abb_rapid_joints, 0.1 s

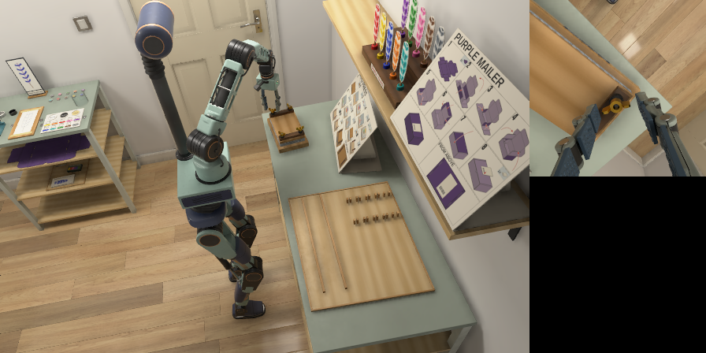R joints -42 44 22 89 -20 51 11, 336 460 121, 0 -1 -100, -86 51 -1, 53. Torso joints 425. Base. Camera 211 -1180 1399, 1 68 -73, 98 -15 -12
MoveAbsJ [-41.6,44.2,21.9,88.6,-20.0,51.4,11.4], vmax, fine, tool0;
g_MoveTo 52.7;
Set_torso [424.9];
Set_base [0.0,0.0,0.0];

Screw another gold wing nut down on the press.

MoveAbsJ [-41.3,44.4,22.2,89.2,-20.3,50.3,10.2], vmax, fine, tool0;
Set_base [0.0,-0.1,0.0];
